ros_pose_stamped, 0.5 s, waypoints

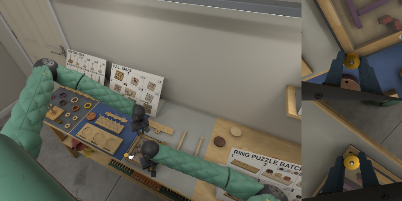R 464 -11 51, 0 0 -100, -76 65 0, 24. L 631 159 50, -1 0 -100, -79 61 1, 24. Base. Camera 148 -209 989, 59 34 -73, 47 -88 -4
right_pose: {position: {x: 0.4640, y: -0.0111, z: 0.0506}, orientation: {x: 0.420, y: -0.908, z: 0.000, w: 0.003}}
right_gripper: {position: 0.0241}
left_pose: {position: {x: 0.6309, y: 0.1585, z: 0.0498}, orientation: {x: 0.441, y: -0.897, z: -0.002, w: 0.002}}
left_gripper: {position: 0.0243}
base: {forward: 0.0000, left: 0.0000, turn_left: 0.000}

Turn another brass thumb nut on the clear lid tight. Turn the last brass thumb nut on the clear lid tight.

right_pose: {position: {x: 0.4643, y: -0.0109, z: 0.0505}, orientation: {x: -0.136, y: -0.991, z: 0.000, w: 0.002}}
right_gripper: {position: 0.0003}
left_pose: {position: {x: 0.6307, y: 0.1583, z: 0.0502}, orientation: {x: -0.101, y: -0.995, z: 0.000, w: 0.003}}
left_gripper: {position: 0.0002}
